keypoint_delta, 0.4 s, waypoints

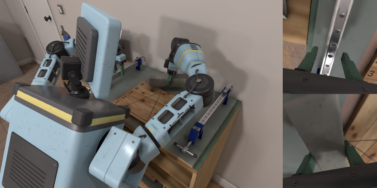R 114 528 799, -26 97 4, -15 0 -99, 58. L -174 529 919, 0 100 -1, 75 0 -66, 54. Base. Camera 612, -4 61 79, 100 6 0

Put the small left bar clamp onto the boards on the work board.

R433488444462498444550499478 L505517505470501528532501474 B500500500
